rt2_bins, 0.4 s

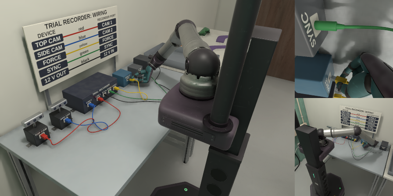R 567 -312 848, 58 81 -11, -17 -2 -99, 1, tips 16 36 124, 16 58 125, 7 45 63, -10 43 56, -22 42 51. Base. Camera -139 718 1502, 42 -73 -54, -85 -52 3

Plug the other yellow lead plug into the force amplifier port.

0 131 129 127 124 125 129 255 128 128 128 128 128 128 128 128 128 128 128 128 128 128 128 128 128 128
